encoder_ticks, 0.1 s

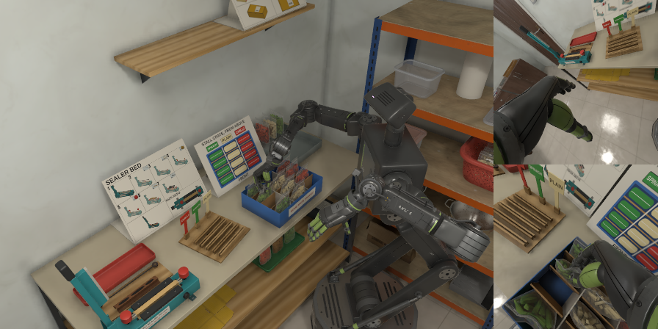R joints 82 47 -89 111 59 -73 99, 494 -140 104, -10 36 -93, 89 -38 -24, 1, tips 14 38 124, 21 54 125, 4 54 124, -10 40 66, -21 39 59. L joints 50 113 -15 131 106 -75 33, 308 360 344, 0 0 -100, -100 0 0, 96, tips 15 12 123, 21 -106 124, 4 -106 125, -13 -107 122, -28 -104 102. Torso joints 398. Base. Camera 554 1342 1361, 1 -80 -60, -100 2 -4
2979,2584,1033,3314,2718,1218,3178,1,14,38,124,21,54,125,4,54,124,-10,40,66,-21,39,59,2619,3329,1875,3538,3259,1193,2426,96,15,12,123,21,-106,124,4,-106,125,-13,-107,122,-28,-104,102,398,0,0,2048

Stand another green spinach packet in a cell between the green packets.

2979,2584,1033,3314,2718,1218,3178,33,15,19,123,25,74,124,7,75,125,-10,40,66,-21,40,59,2619,3329,1875,3538,3259,1193,2426,96,15,12,123,21,-106,124,4,-106,125,-13,-107,122,-28,-104,102,398,0,0,2048
